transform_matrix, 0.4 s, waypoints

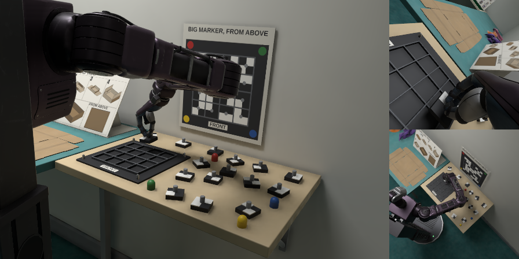R 508 -87 73, 5 -14 -99, 22 97 -12, 5, tips 13 30 105, 20 47 106, 5 47 105, -8 34 50, -18 34 46. Base. Camera -483 -465 404, 94 21 -28, 23 -97 6
matrix: -0.974 0.221 0.053 0.508 0.211 0.967 -0.139 -0.087 -0.082 -0.125 -0.989 0.073; gripper: 0.005; thumb: 0.013 0.030 0.105; index: 0.020 0.047 0.106; middle: 0.005 0.047 0.105; ring: -0.008 0.034 0.050; little: -0.018 0.034 0.046
base: 0.000 0.000 0.000

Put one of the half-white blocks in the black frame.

matrix: -0.975 0.210 0.068 0.517 0.198 0.969 -0.147 -0.073 -0.097 -0.129 -0.987 0.056; gripper: 0.000; thumb: 0.013 0.038 0.102; index: 0.019 0.042 0.104; middle: 0.005 0.045 0.104; little: -0.017 0.034 0.046
